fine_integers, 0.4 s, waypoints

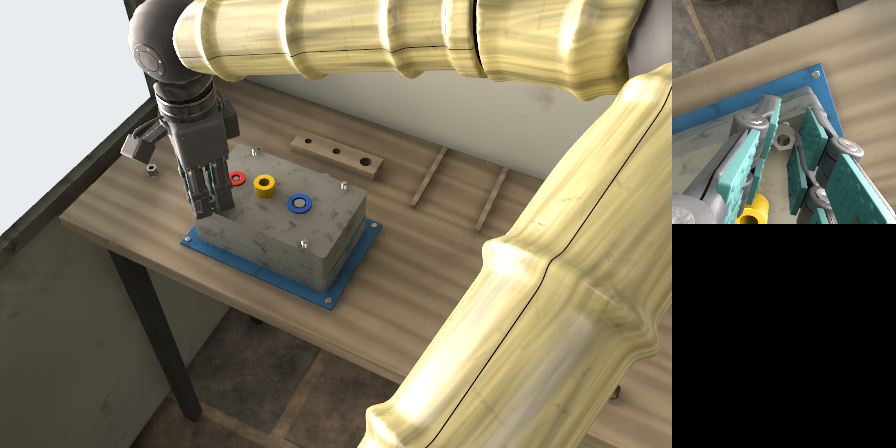R 613 -31 105, -1 -1 -100, 80 60 -1, 18. Camera 116 -295 707, 62 12 -77, 20 -98 0
61348,-3103,10516,-13992,-28088,150,1818

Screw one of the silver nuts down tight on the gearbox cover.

61335,-3024,10459,-1104,-31393,4,1821
